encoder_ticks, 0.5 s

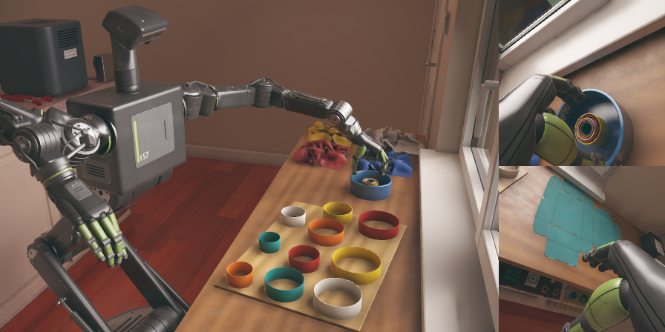R joints 39 135 -42 134 110 -35 14, 300 -410 236, 0 0 -100, 100 0 0, 96, tips 15 -12 123, 21 106 124, 4 106 125, -13 107 122, -28 104 102. L joints 73 73 -78 79 63 -55 42, 538 543 86, 1 -1 -100, -88 -47 0, 73, tips 15 -3 125, 24 -91 125, 6 -91 125, -10 -40 66, -22 -39 59. Torso joints 320. Base. Camera 949 -957 728, -46 80 -38, 87 50 -1
2489,3590,1565,3574,3303,1650,2211,96,15,-12,123,21,106,124,4,106,125,-13,107,122,-28,104,102,2874,2884,1166,2951,2762,1426,2526,73,15,-3,125,24,-91,125,6,-91,125,-10,-40,66,-22,-39,59,320,0,0,2048

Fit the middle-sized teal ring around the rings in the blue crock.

2489,3589,1565,3574,3303,1650,2211,96,15,-12,123,21,106,124,4,106,125,-13,107,122,-28,104,102,2850,2900,1180,3221,2656,1324,2718,74,15,-2,125,24,-91,125,6,-91,125,-10,-40,66,-21,-39,59,320,0,0,2048
